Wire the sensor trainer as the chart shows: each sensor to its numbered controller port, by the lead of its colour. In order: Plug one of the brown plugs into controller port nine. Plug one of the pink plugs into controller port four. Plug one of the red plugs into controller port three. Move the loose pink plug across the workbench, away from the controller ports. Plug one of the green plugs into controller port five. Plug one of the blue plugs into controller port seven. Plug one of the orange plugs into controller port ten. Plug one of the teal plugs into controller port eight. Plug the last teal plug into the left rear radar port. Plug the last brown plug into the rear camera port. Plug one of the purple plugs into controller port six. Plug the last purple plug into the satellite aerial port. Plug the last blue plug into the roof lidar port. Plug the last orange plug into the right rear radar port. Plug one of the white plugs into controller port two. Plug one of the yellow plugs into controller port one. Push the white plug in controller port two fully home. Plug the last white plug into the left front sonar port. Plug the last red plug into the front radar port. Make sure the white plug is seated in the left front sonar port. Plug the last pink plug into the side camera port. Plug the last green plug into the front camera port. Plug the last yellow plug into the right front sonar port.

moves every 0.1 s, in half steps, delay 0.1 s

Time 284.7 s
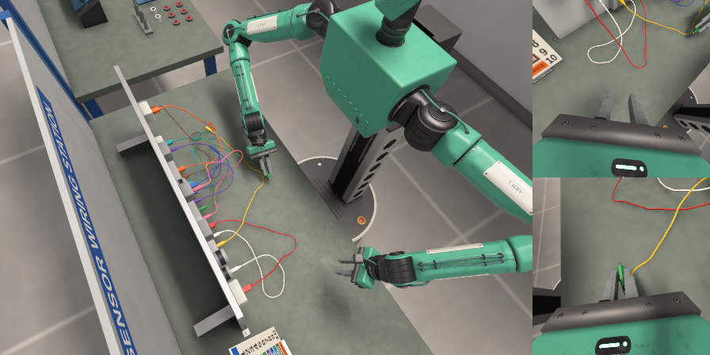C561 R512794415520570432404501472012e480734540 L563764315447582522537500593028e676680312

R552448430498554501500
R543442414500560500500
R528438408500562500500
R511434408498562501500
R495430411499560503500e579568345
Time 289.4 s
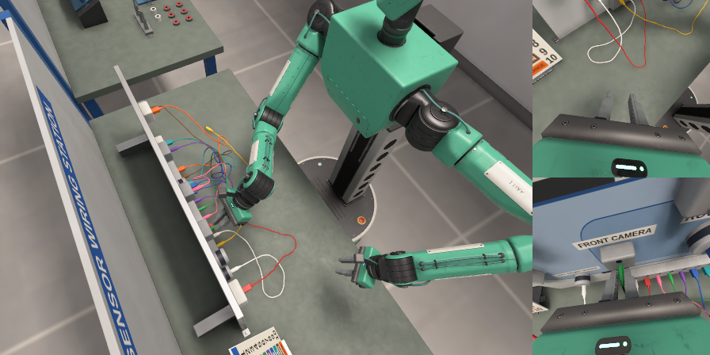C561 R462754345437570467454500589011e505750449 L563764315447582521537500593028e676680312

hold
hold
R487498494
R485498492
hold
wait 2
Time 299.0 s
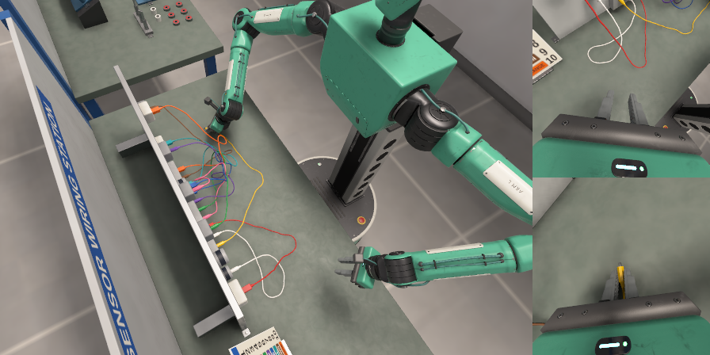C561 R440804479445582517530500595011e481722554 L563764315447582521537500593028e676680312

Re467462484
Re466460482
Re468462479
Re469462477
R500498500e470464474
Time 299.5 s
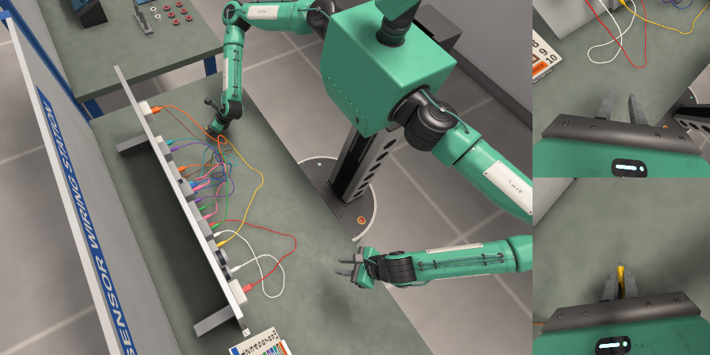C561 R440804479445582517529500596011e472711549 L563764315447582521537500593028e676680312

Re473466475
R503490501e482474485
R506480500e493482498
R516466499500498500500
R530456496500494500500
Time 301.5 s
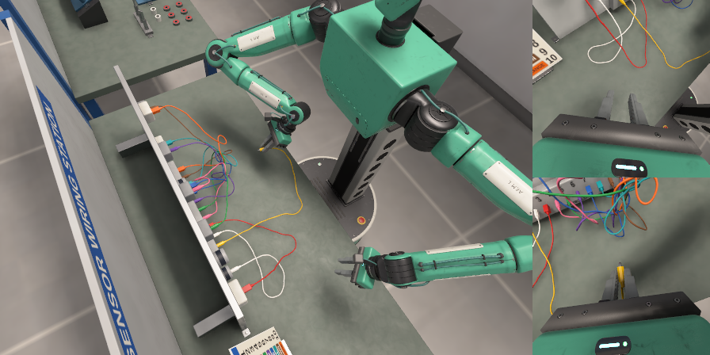C561 R505774429445581482468500595011e463722491 L563764315447582522537500593028e676680312

R545456401498486501500e518498389
R532444401499490498500e510458385
R525438399499490498500e501404375
R520434396498490501500e504364372
R519434399498492501500e514374392
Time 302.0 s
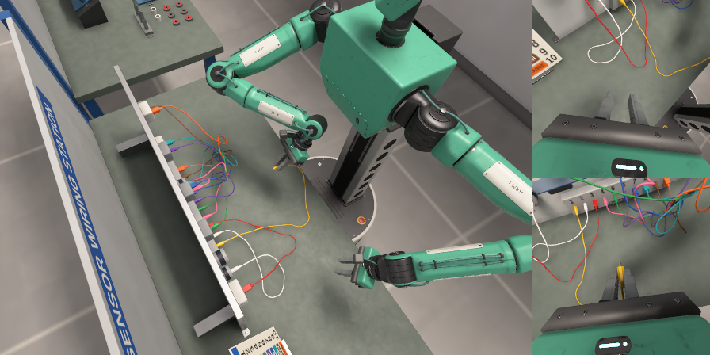C561 R515759398447581475457500590011e466704458 L563764315447582521537500593028e676680312

R520434401500492500500e523412418
R520432401499492498500e529444435
R515434400499492498500
R508438398498492501500
R495444398498492501500
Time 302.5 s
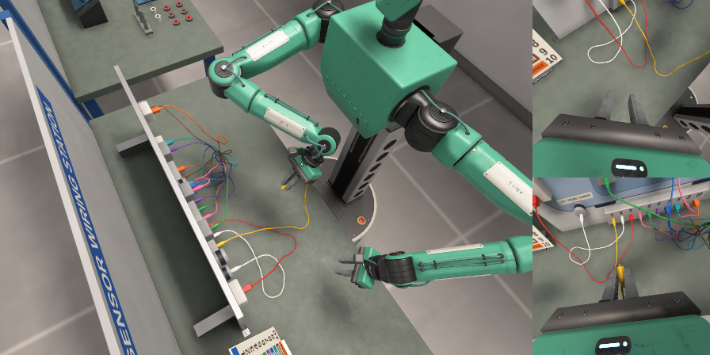C561 R519741369449581471451500587011e473688439 L563764315447582521537500593028e676680312

R480450401498494501500
R459458402e522472472
R444464403498498501500e521472474
R434470404
R431474407e523502475
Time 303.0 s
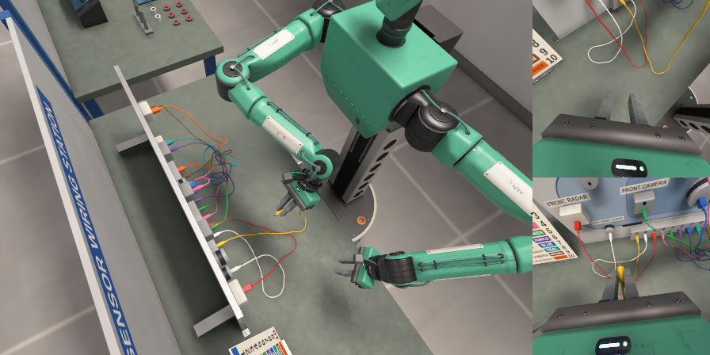C561 R508731341450581470448500586011e479681431 L563764315447582521537500593028e676680312

R430480418
R430490429
R435498444
R440504459
R451506472
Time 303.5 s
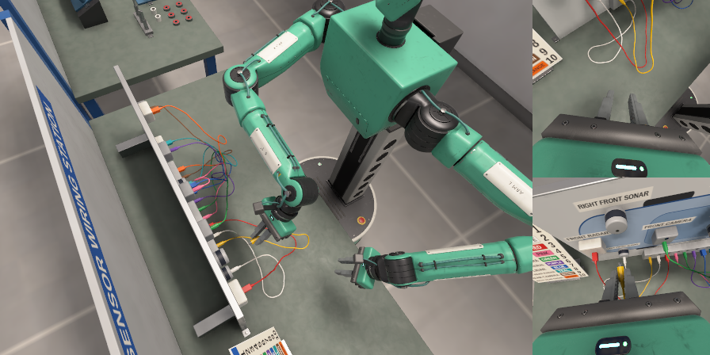C561 R490729322450581470448500586011e485682426 L563764315447582522537500593028e676680312

R461506484
R474504492e506496494
R486500496e506496494
hold
hold
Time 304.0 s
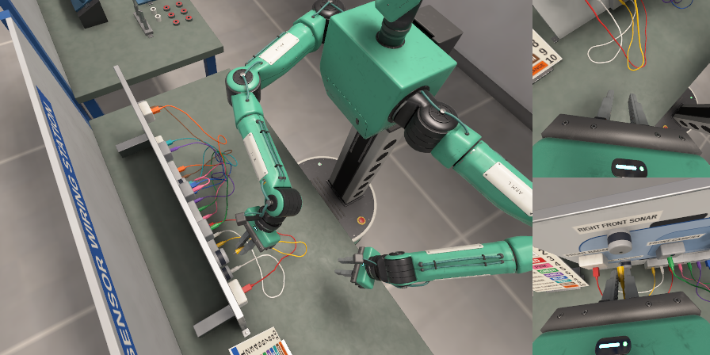C561 R484730319450581470448500585011e486682425 L563764315447582522537500593028e676680312

hold
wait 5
R499496504
hold
hold
R501498504
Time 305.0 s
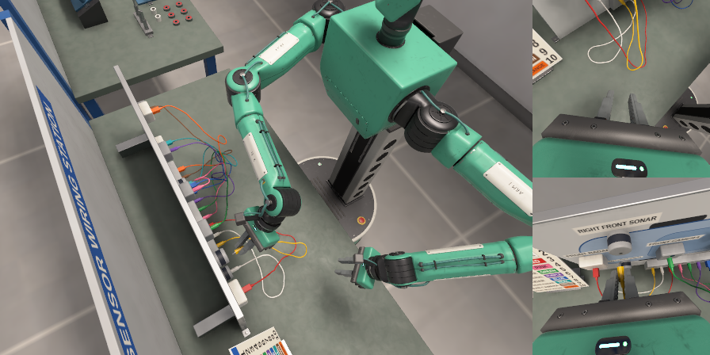C561 R484730319450581469448500585011e486682425 L563764315447582522537500593028e676680312

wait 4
R492498501
R483496499
R480496496
R479498494
R484498495
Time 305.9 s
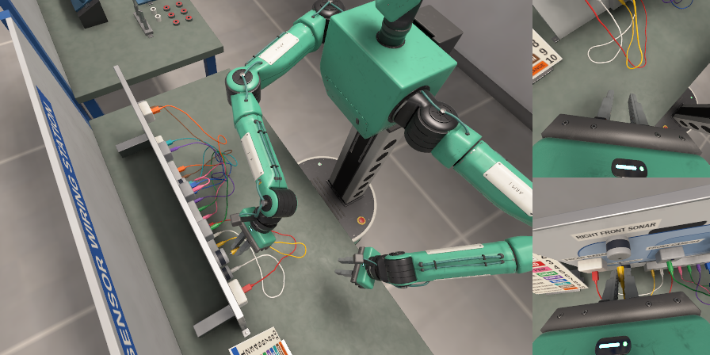C561 R479730318450581470448500585012e486682425 L563764315447582522537500593028e676680312

R488496496
R491498497499500503500
hold
R493498498
hold
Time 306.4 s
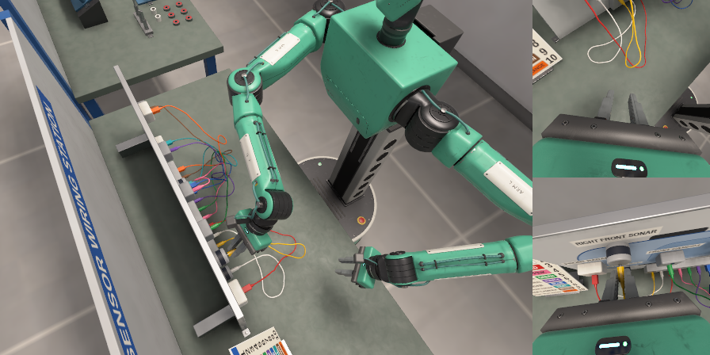C561 R478729317450581470448500586012e487683424 L563764315447582521537500593028e676680312

R491498497
R485498494
R480498492
R475498489
R473498488
hold
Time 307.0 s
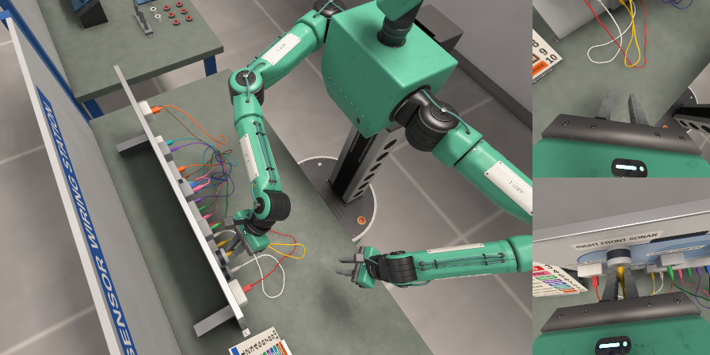C561 R477729316451582471448500586012e488683423 L563764315447582521537500593028e676680312

R483500493
hold
hold
R494500500
R501500504
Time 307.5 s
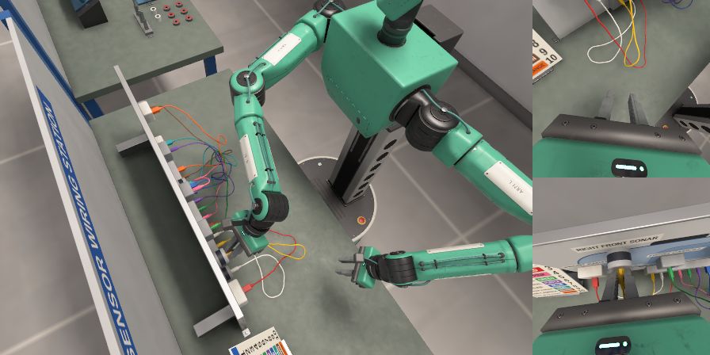C561 R476729316451582471448500586012e488683424 L563764315447582521537500593028e676680312

R502500506
hold
R501500504
hold
hold
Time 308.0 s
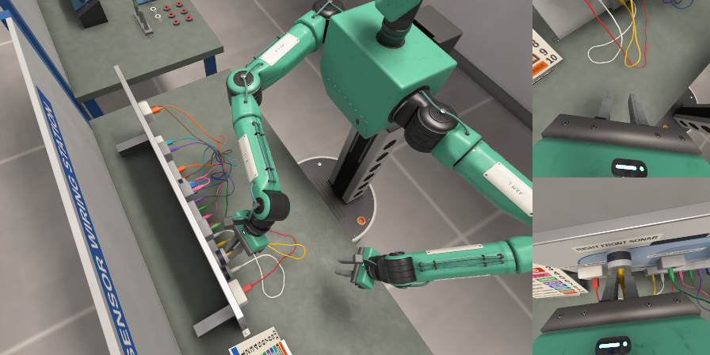C561 R477729316449581469448500585012e487683424 L563764315447582522537500593028e676680312

hold
R499500503500500500512
hold
hold
hold
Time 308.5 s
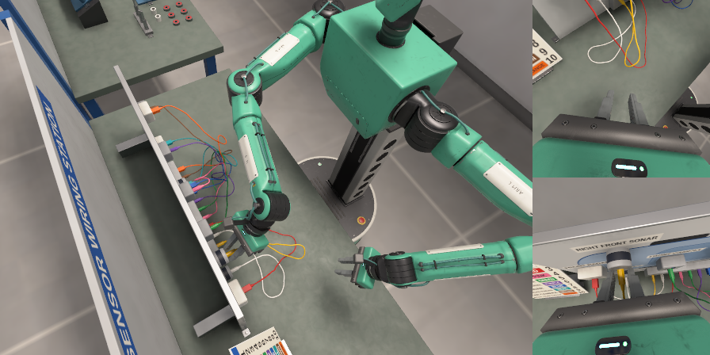C561 R476729316449581469448500586024e487683424 L563764315447582522537500593028e676680312

hold
R506492504
R514484510
R528474520e494482506
R544466532500500500508e490476508 Le497498497
R560466547500498500500e482478515
R572474563502496499525
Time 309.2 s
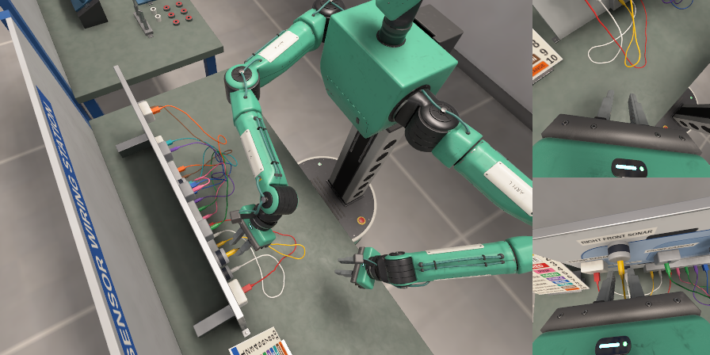C561 R484724321449581469448500585031e483678427 L563764315447582522537500593028e676680312

R576482576501494497500
R577496586501492497519
R575506593501490497500e469504534
R572514596502490499510e473504532
R566522598502490499500e476512529
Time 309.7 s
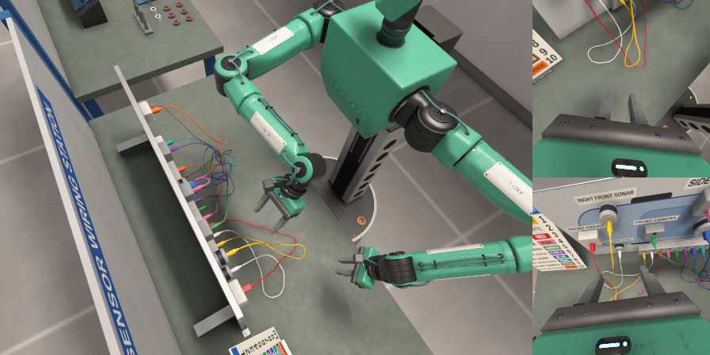C561 R506723345453581465441500580077e475678437 L563764315447582522537500593028e676680312

R563532599501490497500
R554540600501492497500
R547546602502492499500
R544550601502490499500e482530529
R544550599502490499503e485528526
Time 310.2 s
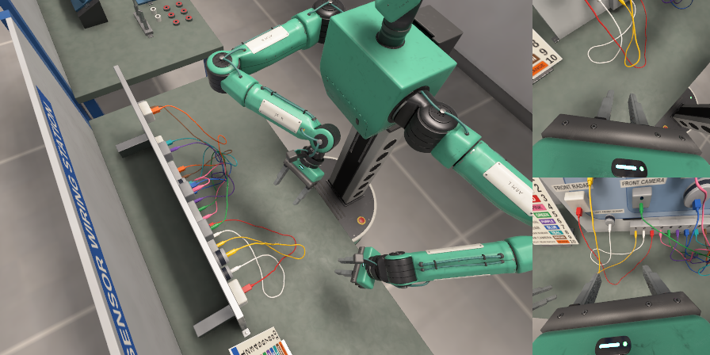C561 R520733369456581462434500575077e469686445 L563764315447582522537500593028e676680312

R540546588502492499500e490532520
R533538573502494499500e497526511
R524528553
R516518535
R506508519500498500500
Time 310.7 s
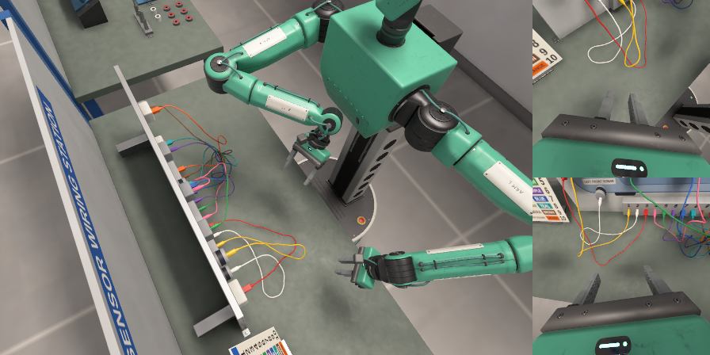C561 R528743388459582460430500571080e468692448 L563764315447582521537500593028e676680312

hold
R501498502
hold
hold
hold
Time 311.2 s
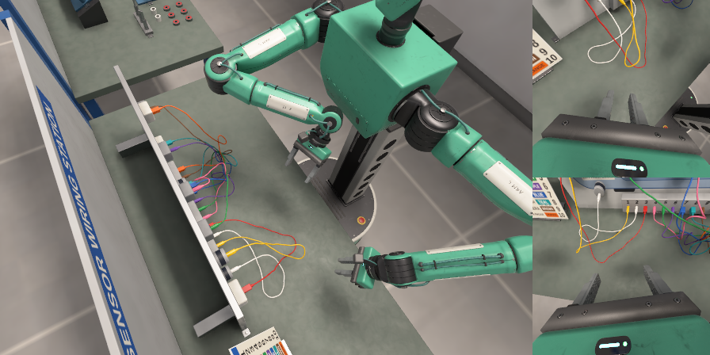C561 R529744389459582459429500571080e467692449 L563764315447582522537500593028e676680312

hold
hold
hold
hold
hold
